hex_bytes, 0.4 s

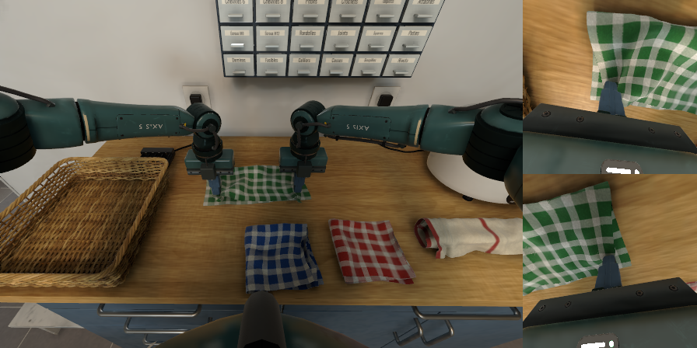R 100 436 429, 0 100 0, 100 0 -1, 0. L -124 437 423, 0 100 0, 100 0 1, 0. Base. Head 0 42. Camera 1358, 0 67 74, 100 0 0

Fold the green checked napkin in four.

801803849800800800FFF8007F5855800800800FFF800800800800800
